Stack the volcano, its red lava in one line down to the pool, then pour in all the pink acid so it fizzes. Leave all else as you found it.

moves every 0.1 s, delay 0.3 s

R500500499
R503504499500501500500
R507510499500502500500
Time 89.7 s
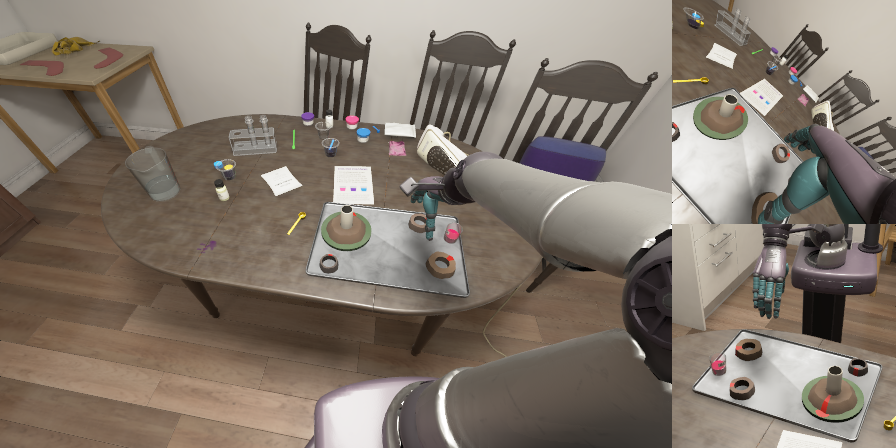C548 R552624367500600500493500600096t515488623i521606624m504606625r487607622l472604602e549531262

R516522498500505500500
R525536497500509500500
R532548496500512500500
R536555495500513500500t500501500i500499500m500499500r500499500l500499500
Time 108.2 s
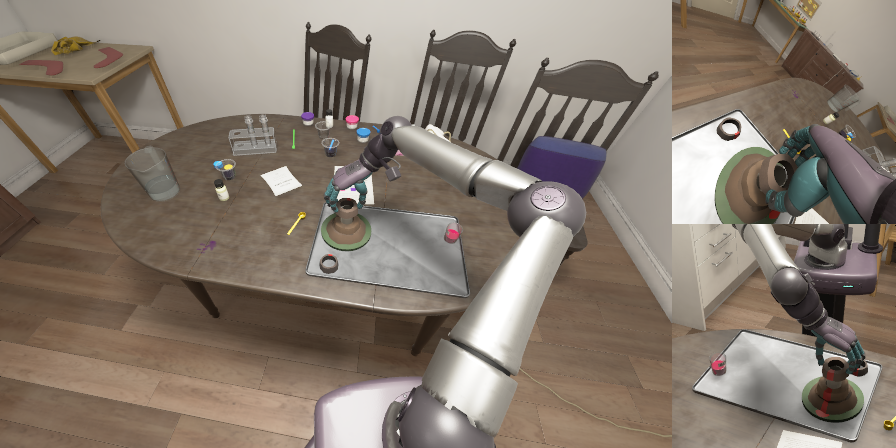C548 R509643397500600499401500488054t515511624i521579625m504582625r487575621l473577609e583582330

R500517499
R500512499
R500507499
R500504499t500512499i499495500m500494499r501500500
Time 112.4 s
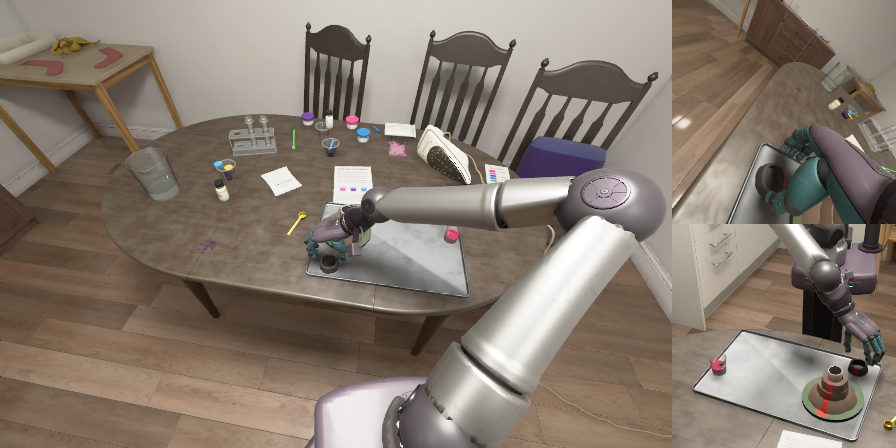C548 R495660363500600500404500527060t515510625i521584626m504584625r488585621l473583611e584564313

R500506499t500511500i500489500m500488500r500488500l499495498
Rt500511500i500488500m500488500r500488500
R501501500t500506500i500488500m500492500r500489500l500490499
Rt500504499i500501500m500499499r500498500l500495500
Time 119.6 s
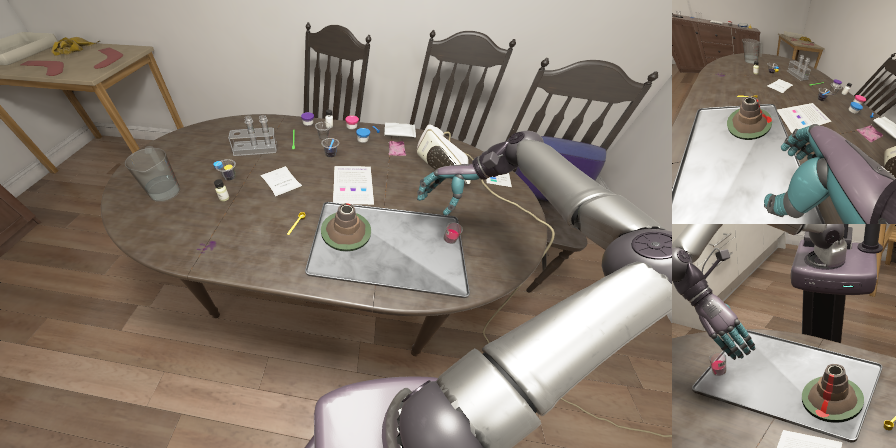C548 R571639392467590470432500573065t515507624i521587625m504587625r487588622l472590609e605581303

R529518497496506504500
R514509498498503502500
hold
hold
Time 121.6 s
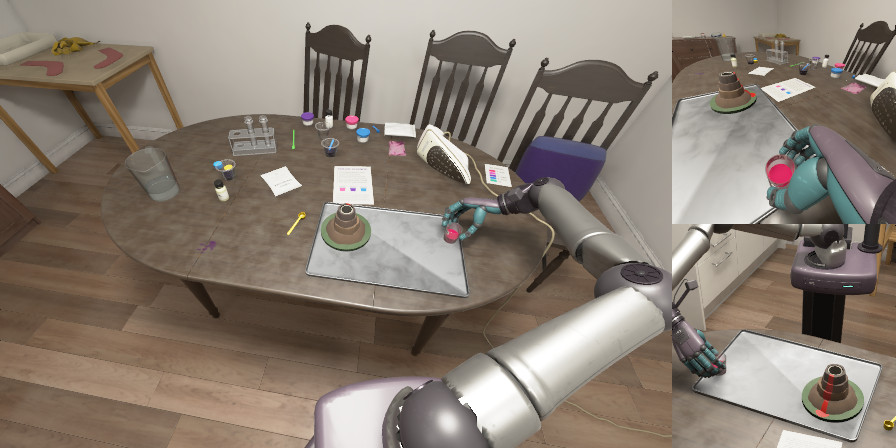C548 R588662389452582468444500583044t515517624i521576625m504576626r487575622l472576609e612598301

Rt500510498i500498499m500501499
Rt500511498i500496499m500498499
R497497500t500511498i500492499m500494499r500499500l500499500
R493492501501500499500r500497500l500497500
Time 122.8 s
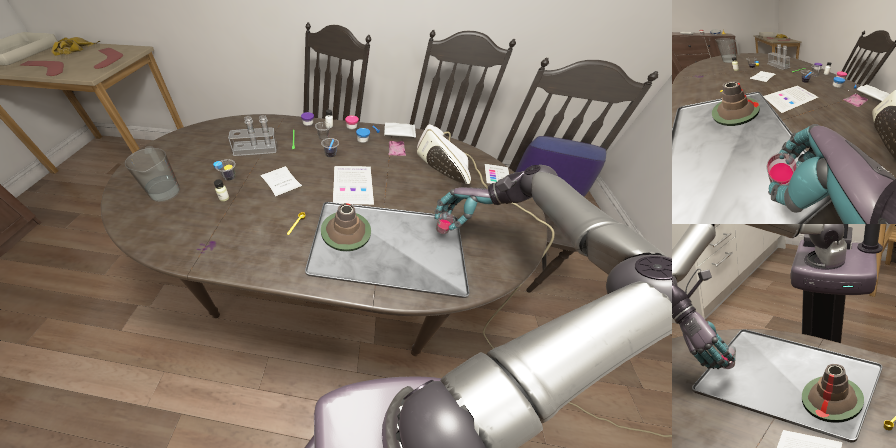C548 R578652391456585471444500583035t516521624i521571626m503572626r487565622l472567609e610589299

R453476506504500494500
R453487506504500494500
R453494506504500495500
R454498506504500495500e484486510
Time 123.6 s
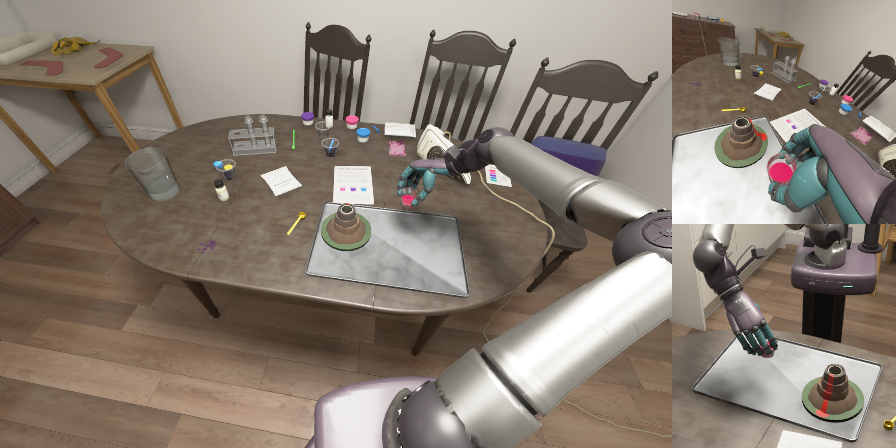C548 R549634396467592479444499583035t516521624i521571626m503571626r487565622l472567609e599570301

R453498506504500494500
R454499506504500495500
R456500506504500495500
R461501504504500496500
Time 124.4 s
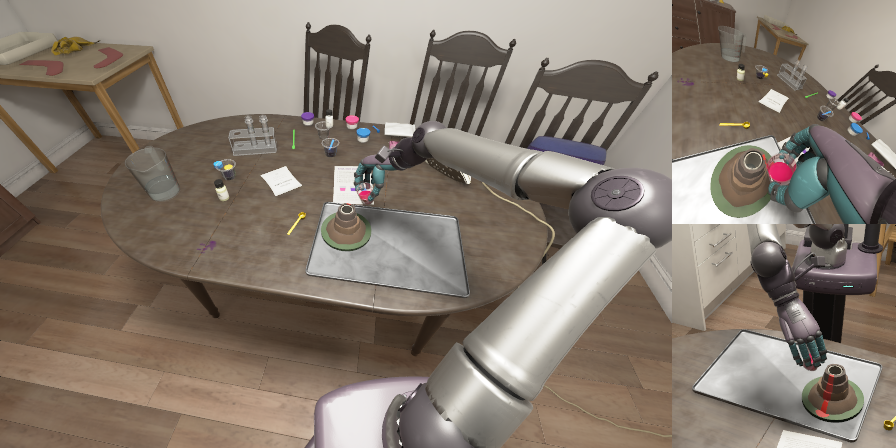C548 R520634401479597486444500583035t516521624i521571626m503571626r487565622l472567609e583560309

hold
hold
hold
hold
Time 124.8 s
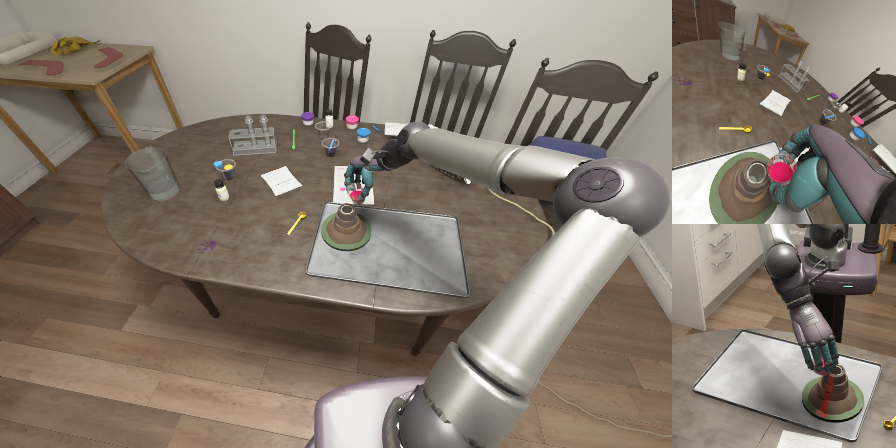C548 R515636401481597488444500583035t515521624i521571626m503572626r487565622l472567609e580559311

hold
hold
R500503498504500494500
R499507496508500488500
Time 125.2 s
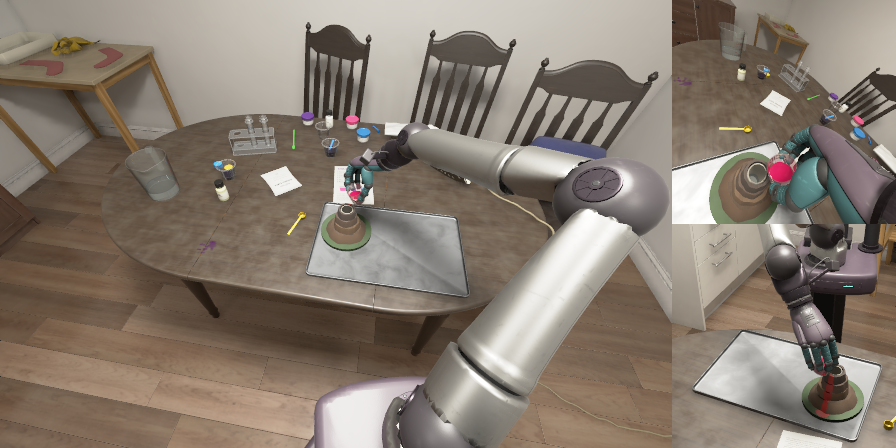C548 R515636401481597488444500583035t515521624i521571626m503572626r487565622l472567609e580559311

R498510495511500483500
R497509496512500482500t501511498
R498507497512500483500
R497505497511500484500
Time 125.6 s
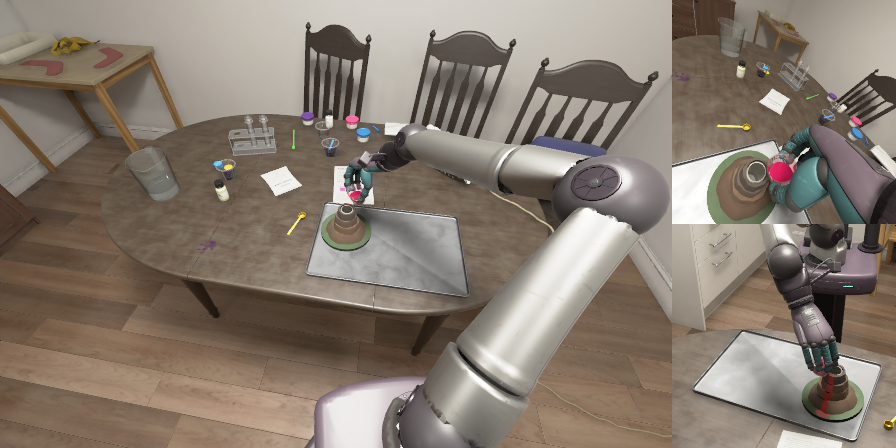C548 R515637403486599491444500583035t515521624i521571626m503572626r487565622l472567609e578557312

R498503497510500485500
R498502497509500487500
R498501498508500489500
R499501498507500490500
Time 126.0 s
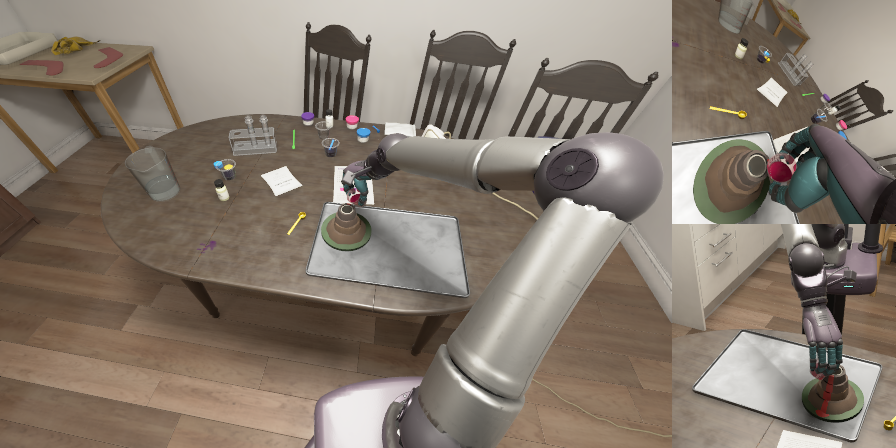C548 R515640401505600504444500583035t515521624i521571626m503572626r487565622l472567609e566548307

R499501498506500491500
R499500498506500491500
R499500498505500492500
R499500498505500492500
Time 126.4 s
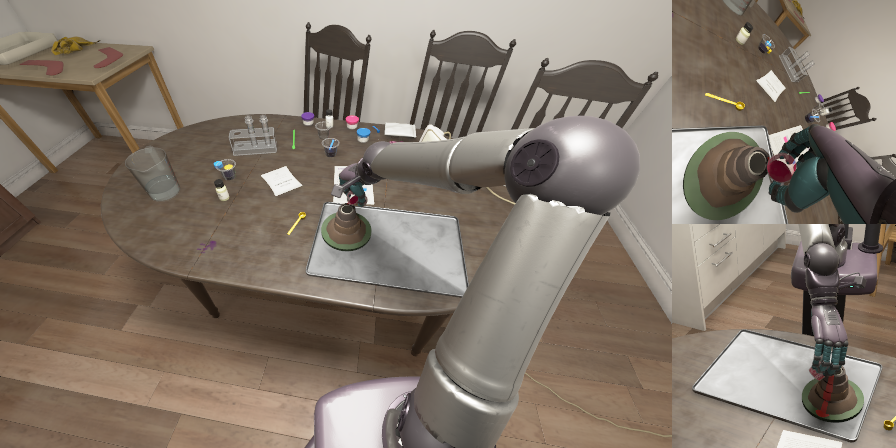C548 R515641401519597513444500583035t515521624i521571626m503572626r487565622l472567609e554543305

R499500498505500493500
R499500497506500492500
R499500497506500492500
R498499498506500492500
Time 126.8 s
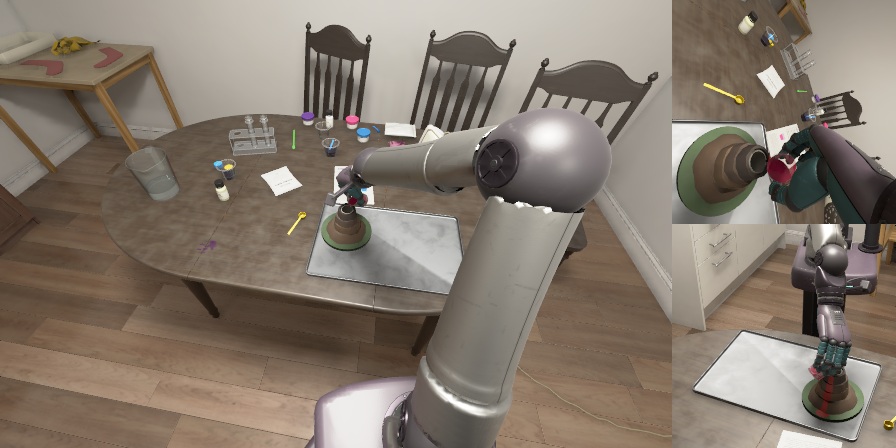C548 R515641401528594519444500583035t515521624i521571626m503572626r487565622l472567609e545540303

R499501498505500492500
R499500498506500492500
R499501498506500491500e466500493
R498500497507500490500
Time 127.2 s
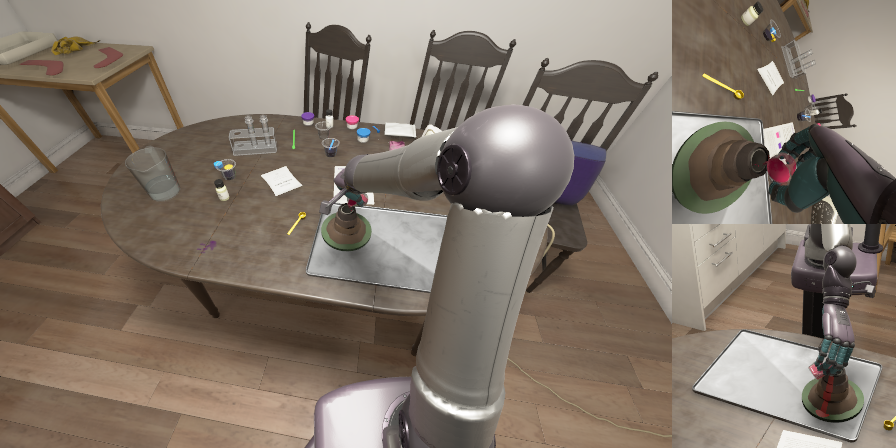C548 R514641400536590524444500583035t515521624i521571626m503572626r487565622l472567609e535539300

R498500497507500489500
R498500497508500489500
R497500497508500489500
R497501497509500488500
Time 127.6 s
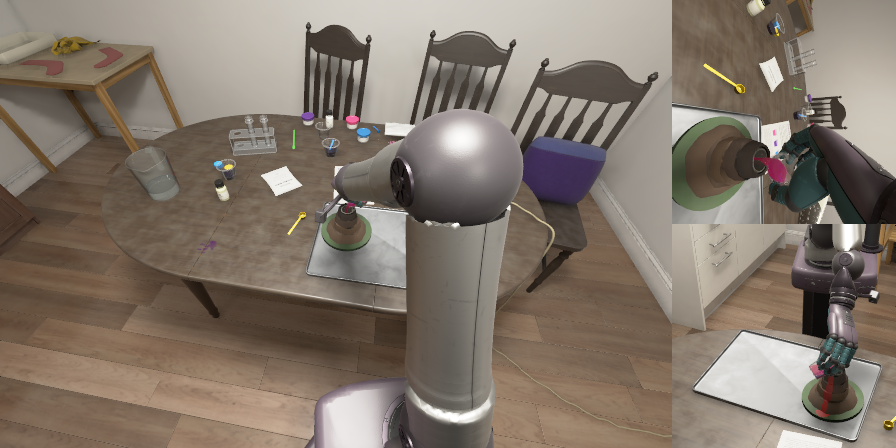C548 R514641400545584530444500583035t515521624i521571626m503572626r487565622l472567609e524538298

R497501498509500487500
R497501497510500486500
R496500497511500485500e482507503
R496499496511500484500
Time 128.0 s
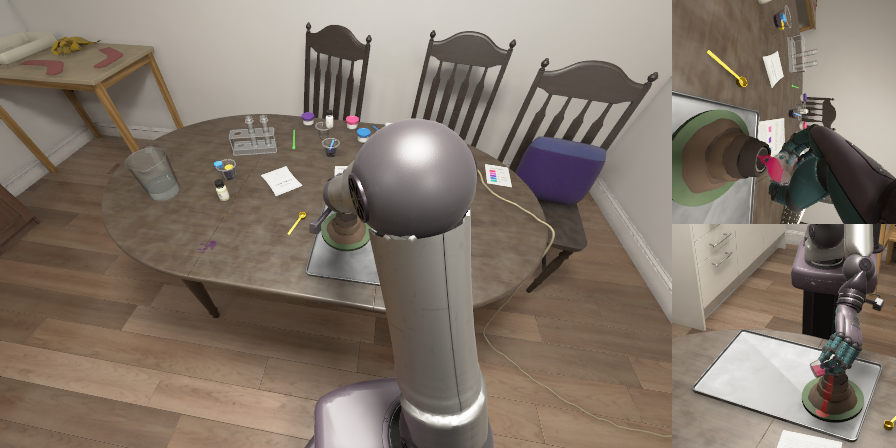C548 R514641400555575537444500583035t515521624i521571626m503572626r487565622l472567609e516539297

R496498496512500483500t502511498
R496499496511500483500
R496499496511499484500
R496499496510500486500
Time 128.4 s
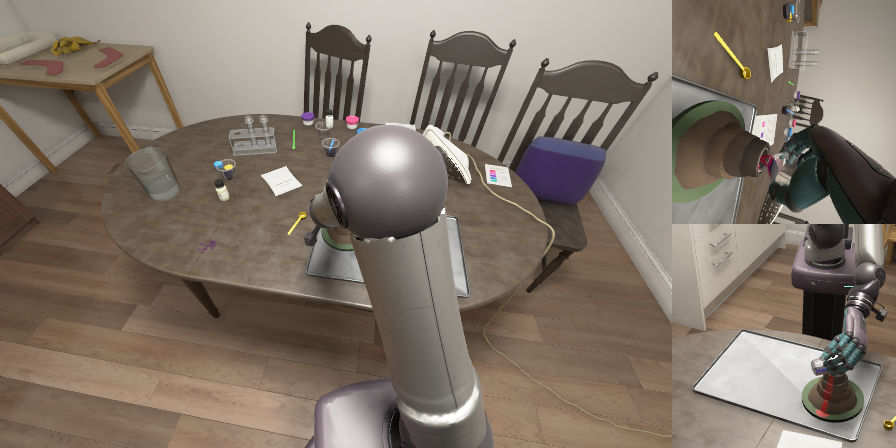C548 R513641399566560545444500583035t515521624i521571626m503572626r487565622l472567609e511542298

R498499497508500488500
R499499497506500491500
R500499498504500494500
hold
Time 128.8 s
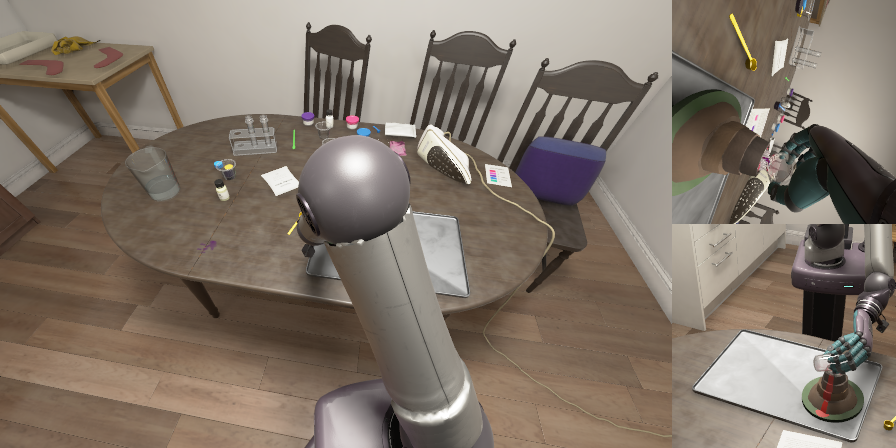C548 R511640399575541551444500583035t516521624i521571626m503571626r487565622l472567609e504545299

hold
Rt499511498
hold
hold
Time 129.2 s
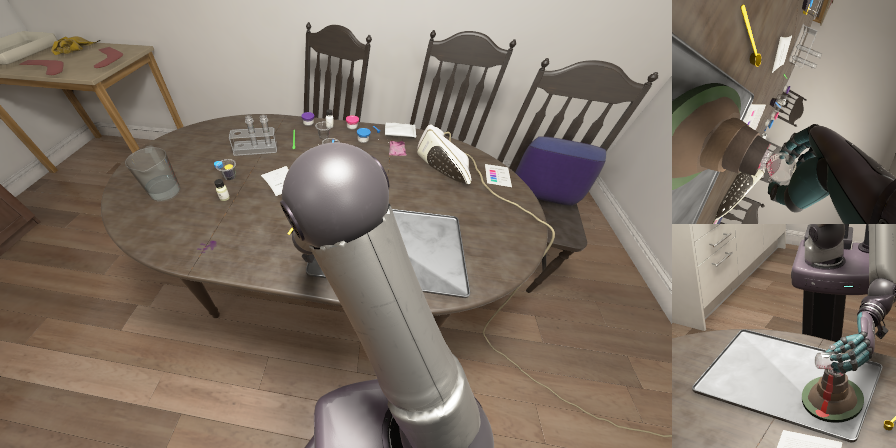C548 R511640398579532553444500583035t516521624i521571626m503571626r487565622l472567609e501547300

hold
hold
R503500500
hold
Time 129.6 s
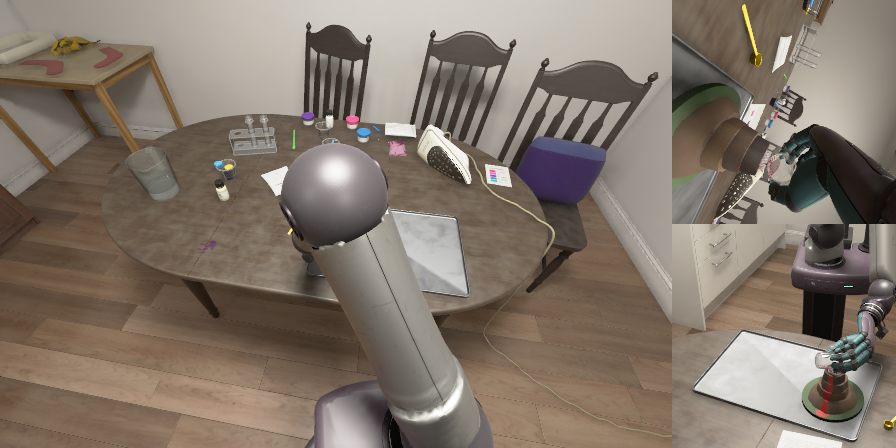C548 R511640398579532553444500583035t515521624i521571626m503571626r487565622l472567609e501547300

hold
hold
hold
hold
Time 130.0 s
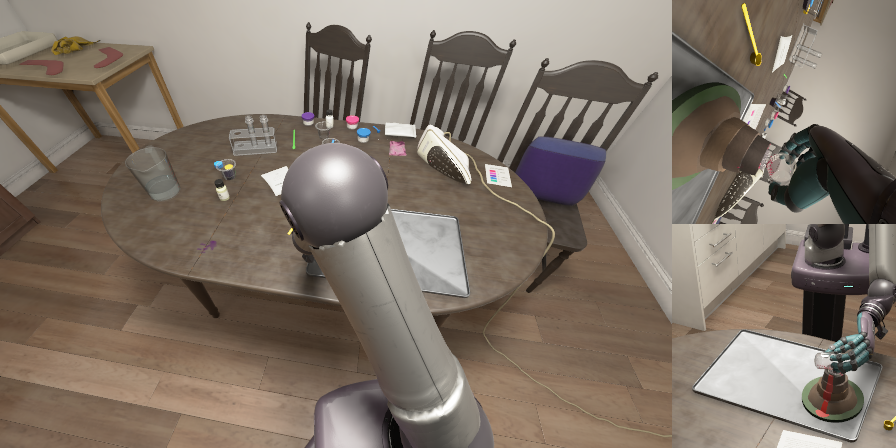C548 R511640398579532553444500583035t515521624i521571626m503571626r487565622l472567609e501547301

hold
hold
hold
hold
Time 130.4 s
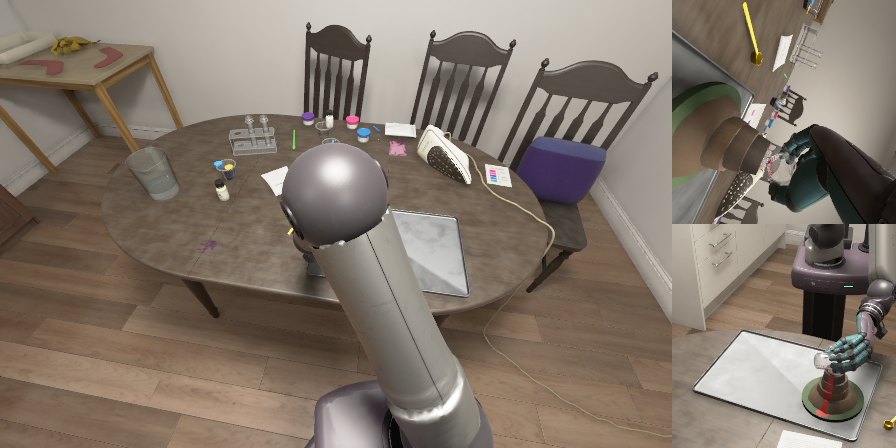C548 R511640398579532553444500583035t515521624i521571626m503571626r487565622l472567609e501547301

R501499499498500503500
R501498499496500506500
R502497499493500512500
R502496500489500516500
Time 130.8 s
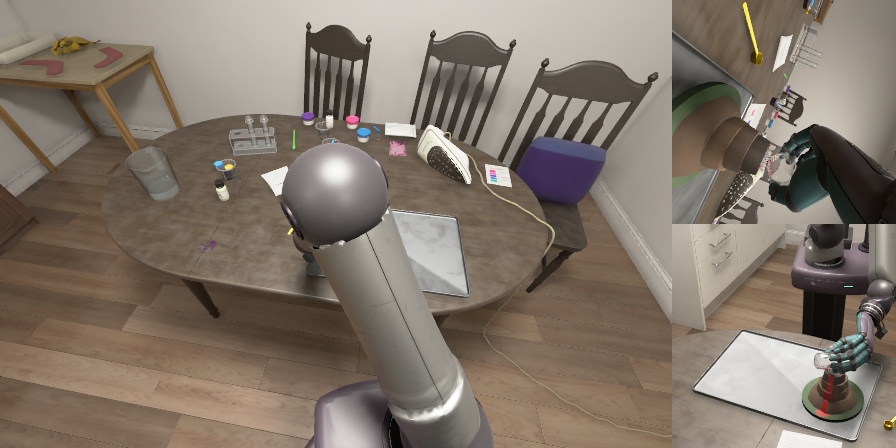C548 R511640398579532553444500583035t515521624i521571626m503571626r487565622l472567609e501547301

R503496500486500520500
R503495501485500522500
R505495501485500523500
R508495500485500523500
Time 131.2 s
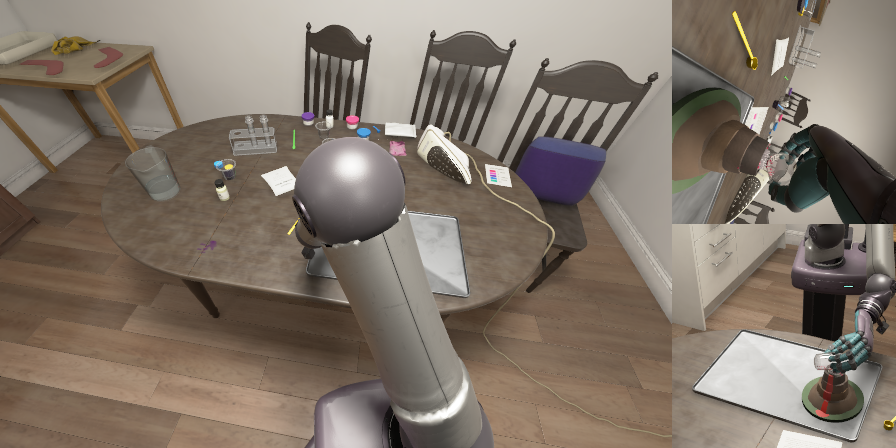C548 R512640398575543550444500583035t515521624i521571626m503571626r487565622l472567609e505544299

R515496499486500522500
R522497498487500520500e530491497
R527497498488500518500e541492501
R528497498491500515500e549494504
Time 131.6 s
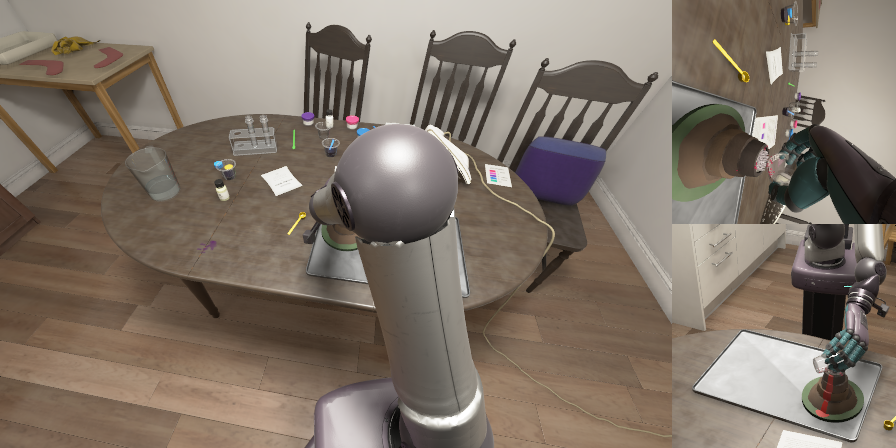C548 R512640398561568541444501583035t515521624i521571626m503571626r487565622l472567609e514540295

R528498498492500513500e553496505
R526498497493500511500e555499504
R527498497493500510500
R529498497493500511500
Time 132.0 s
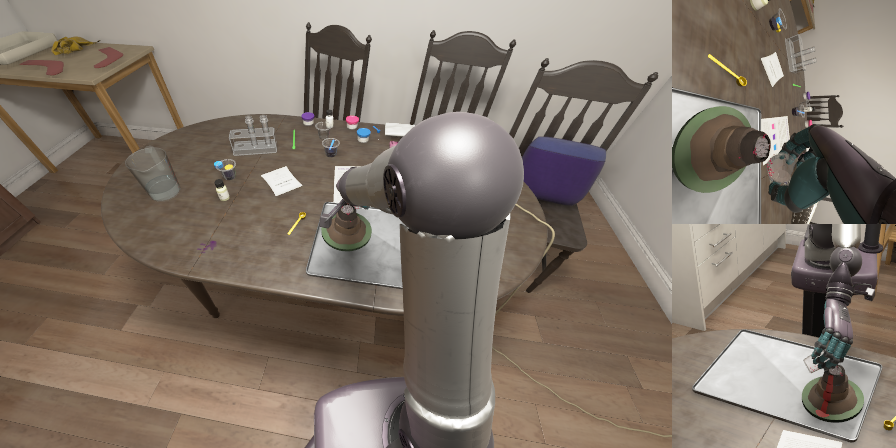C548 R519640398545584530444501583035t515521624i521571626m503571626r487565622l472567609e526537295

R531498497492500512500
R533498496492500513500e564512499
R535498496491500514500e563515497
R542498496490500516500e571523495
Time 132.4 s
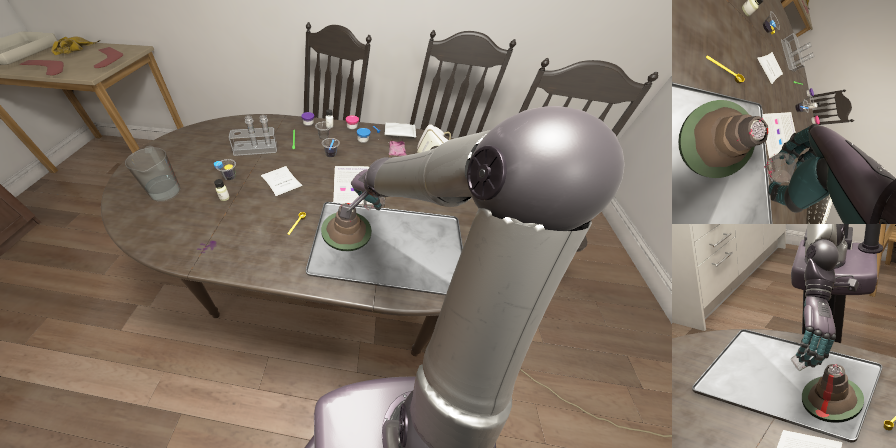C548 R527640397535591523444500583035t515521624i521571626m503571626r487565622l472567609e544537296

R550498496488500519500e580532494
R557498495486500522500
R560497495485500523500
R561498494485500524500
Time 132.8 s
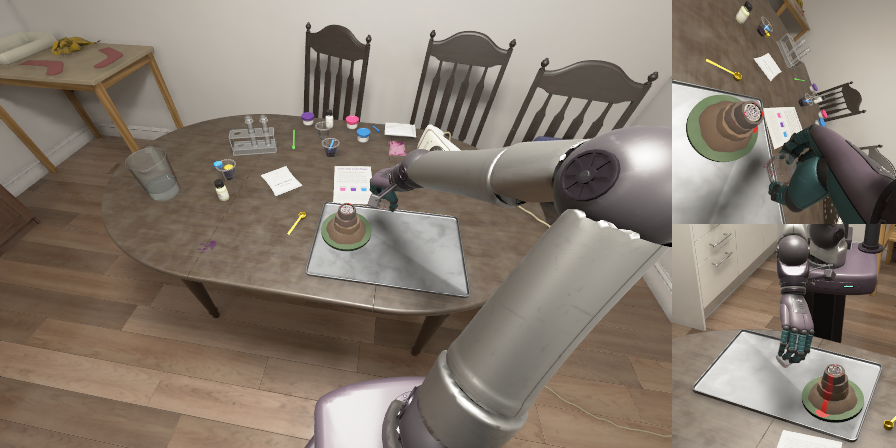C548 R537640395521597513445501583035t515521624i521571626m503571626r487565622l472567609e565541296

R561500494485500524500
R560507494485500524500
R560515494485500523500
R559525494484500523500
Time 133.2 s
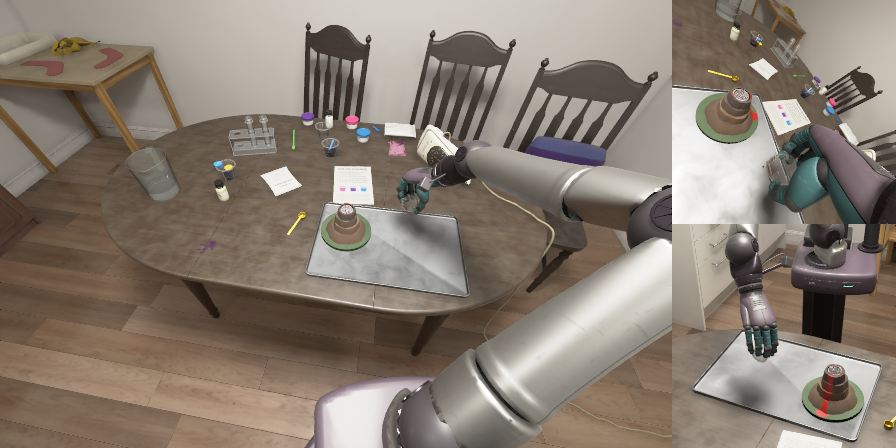C548 R555640393496600497445500583035t515521624i521571626m503571626r487565622l472567609e589555293

R557533494485500522500
R548539494487500519500
R537541495490500515500
R522538496493500509500
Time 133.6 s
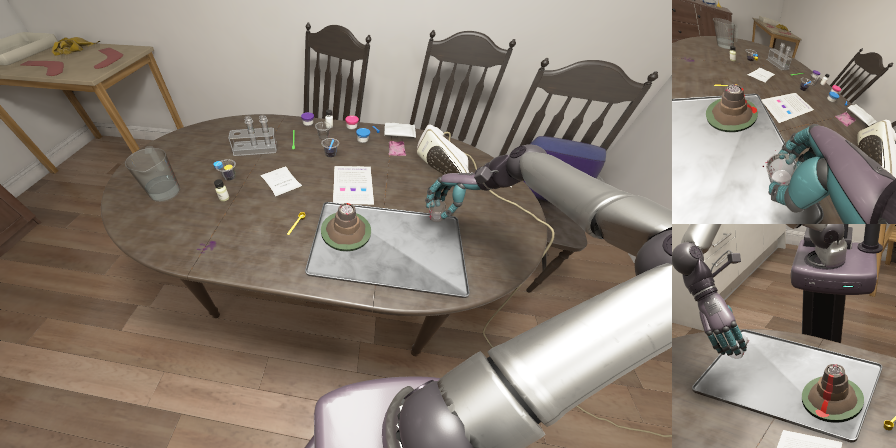C548 R573643391470593481445499583035t515521624i521571626m503571626r487565622l472567609e604572295

R511534498
R503525499
R501516499
R500507499
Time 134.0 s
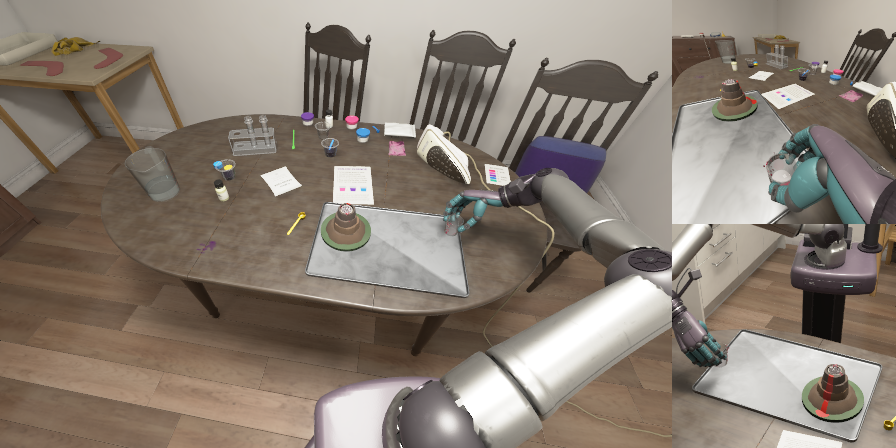C548 R587656389453583470445499584035t515521624i521571626m503571626r487565622l472567609e610590301

R499503499t500508499i500494499m501497499
Rt500503500i500498500m500499500
Rt500499500i500501500m500501500r500501500l500501500
R499501499t500497500i500504500m500503500r500504500l500504500
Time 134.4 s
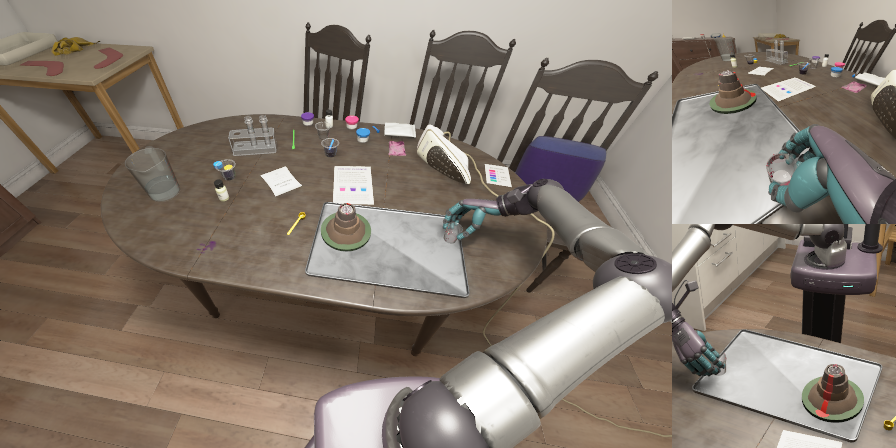C548 R588663389452582468445500583035t515521624i521571626m503571626r487565622l472567609e611595302

Rt500496500i500505500m500505500r500506500l500506500
Rt500487500i500514500m500514500r500514500l499519500
Rt500490500i500511500m500511500l500517500
Rm500507499r500512500l501511499
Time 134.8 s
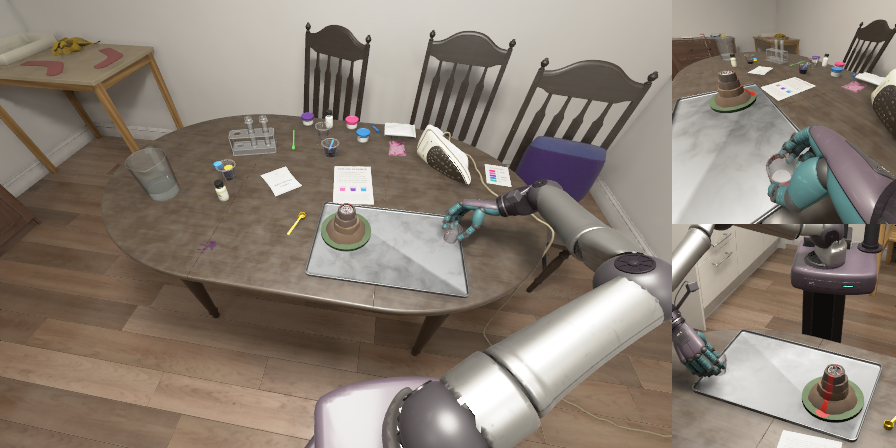C548 R588663389452582468445500583039t515519625i521573626m504573626r487567622l472568609e611595303

Rr500508500
hold
hold
Rt500501500
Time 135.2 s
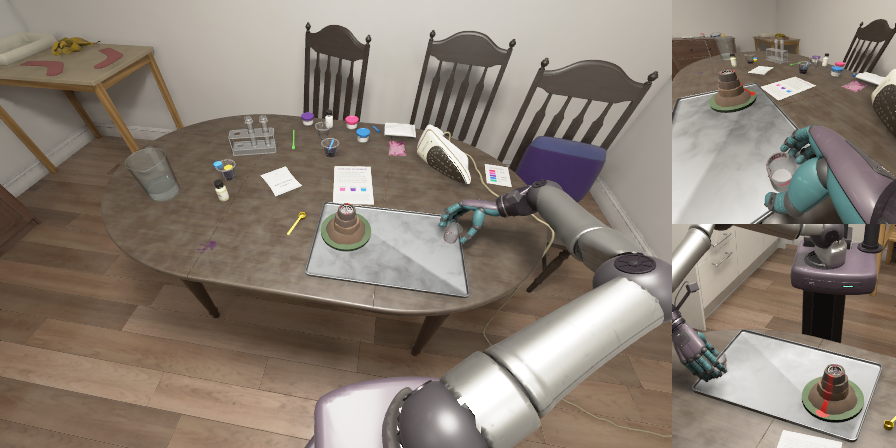C548 R588663389452582468445500583062t515508625i521585626m504585626r487581622l472587609e611595302

hold
hold
hold
hold
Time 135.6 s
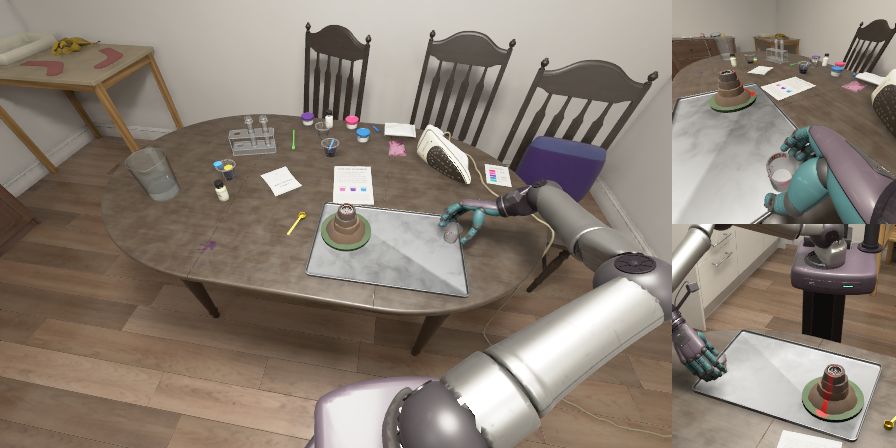C548 R588663389452582468445500583063t515508625i521586626m504586625r487586622l472588609e611595302

R498499499
R497498499
hold
hold
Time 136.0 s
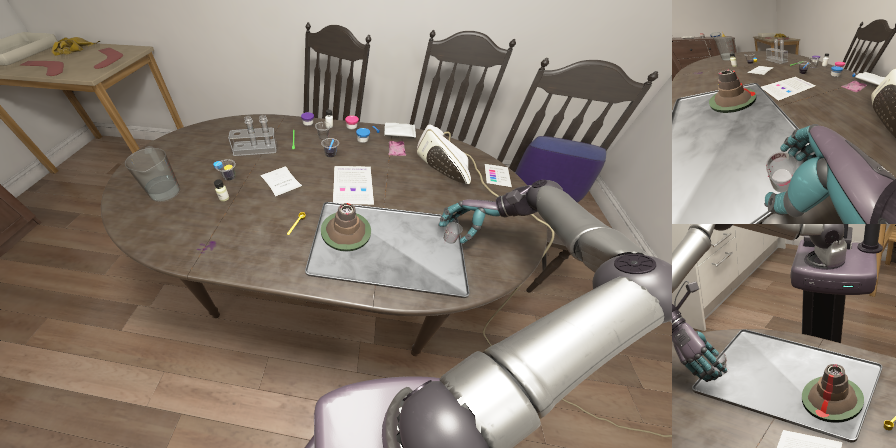C548 R588663389452582468445500583062t515508625i521586626m504586625r487586622l472588609e611595302

hold
R500491499
R501481500t500493500i500506500m500507500r500506500l500506499
R505462503t500484500i500518499m500518500r500518500l500515494e496488499
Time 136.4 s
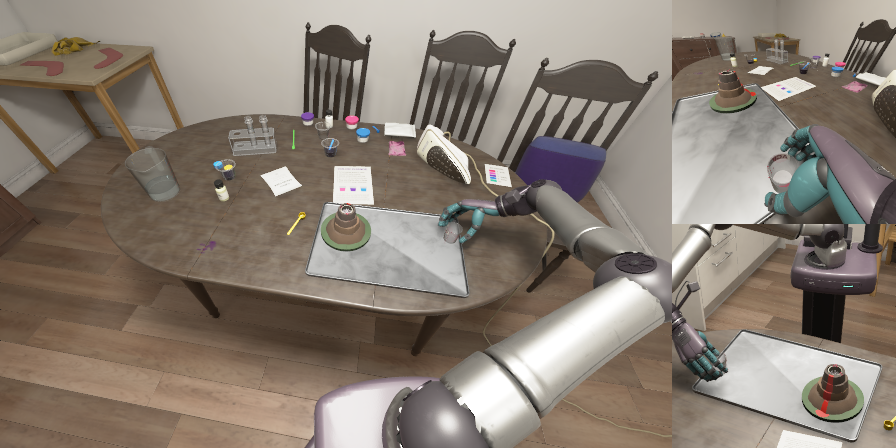C548 R587663389452582468445500583062t515508625i521586626m504586625r487586622l472588609e611594302

R508447505t500482499i500516499m500518500r500519500l500514494
R511438507t500487498m500512500l500510495
R512438508i500504499
R510451507
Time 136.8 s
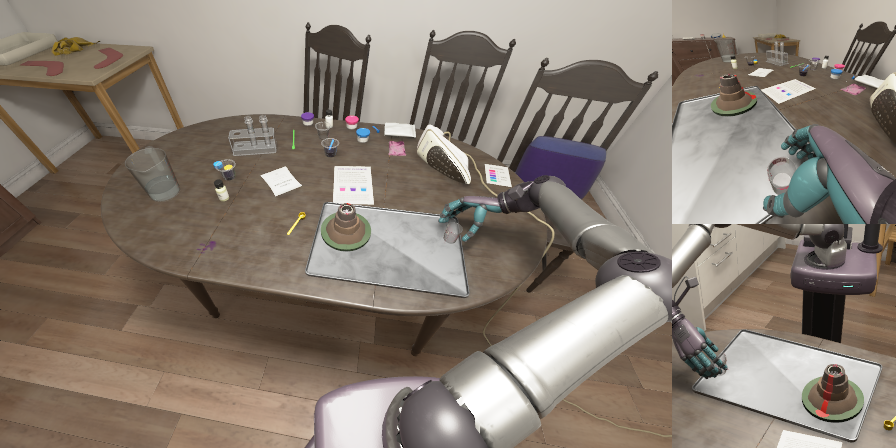C548 R588658389452582468445500583079t515501625i521594626m504594626r487594622l472595607e610592302

R507468504
R503484501
hold
hold
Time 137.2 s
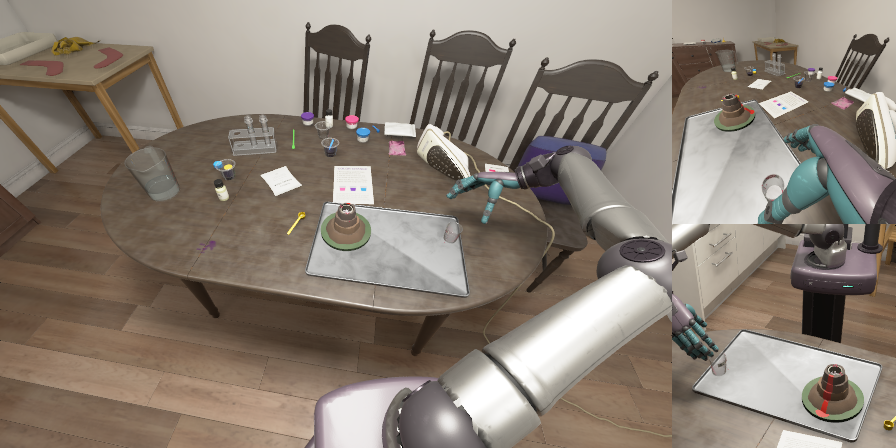C548 R592639392452582469445500584096t515488623i521606624m504606626r487606622l472605602e607586304

hold
hold
hold
hold
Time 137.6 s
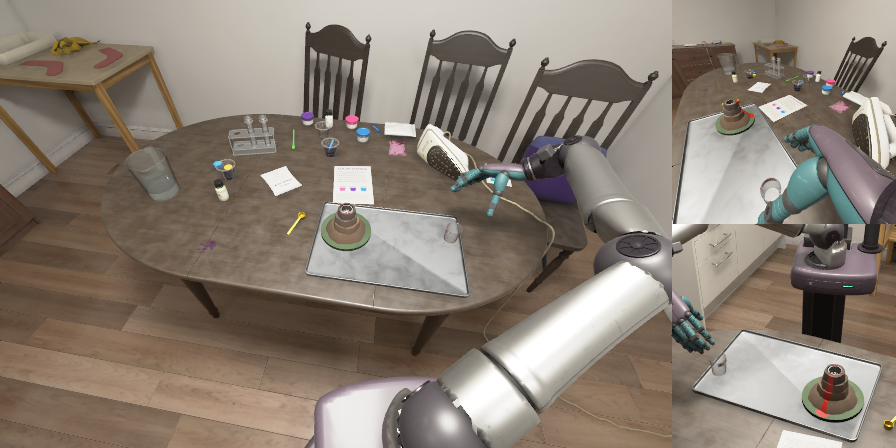C548 R593635392452582468445500583096t515488623i521606624m504606626r487607622l472605602e606585304

hold
hold
hold
hold
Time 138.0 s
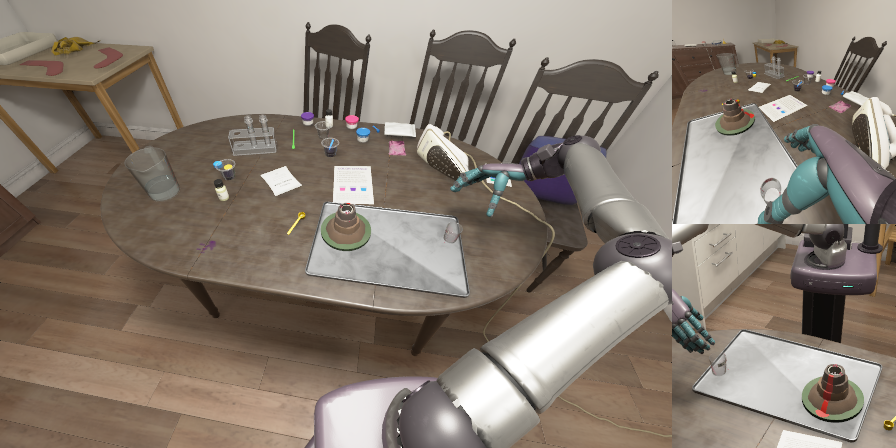C548 R593635392452582468445500583096t515488623i521606624m504606626r487607622l472605602e606585305

hold
hold
hold
hold
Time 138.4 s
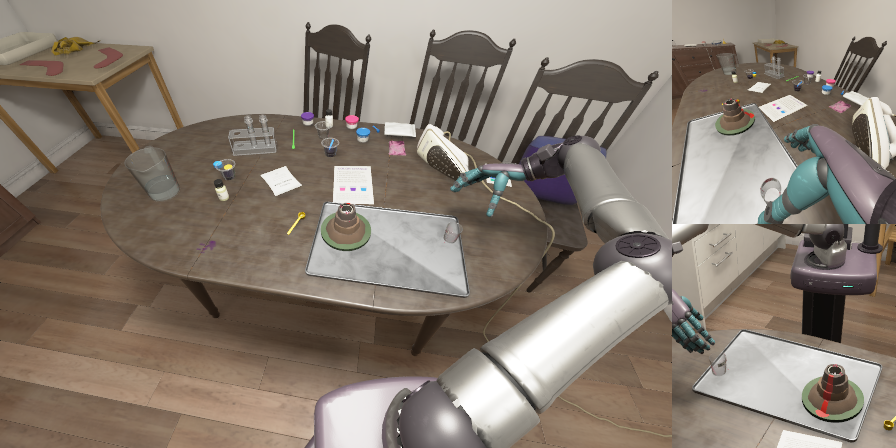C548 R593635392452582468445500583096t515488623i521606624m504606626r487607622l472605602e606585304

hold
hold
hold
hold
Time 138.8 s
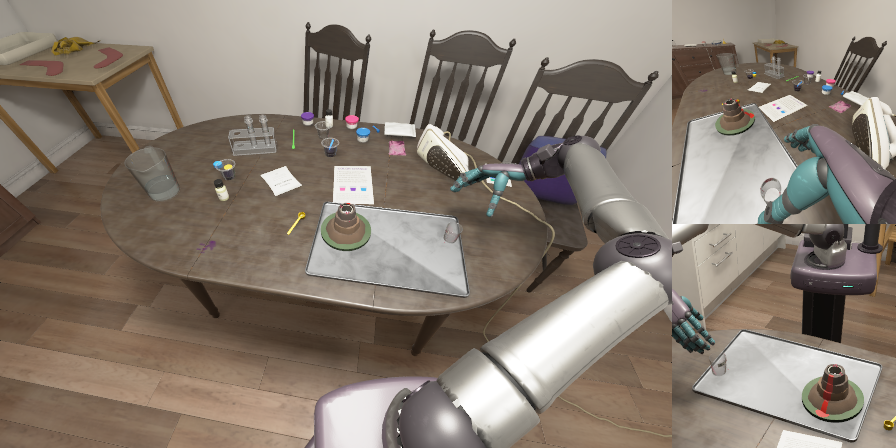C548 R593635392452582468445500583096t515488623i521606624m504606626r487607622l472605602e606585304

done
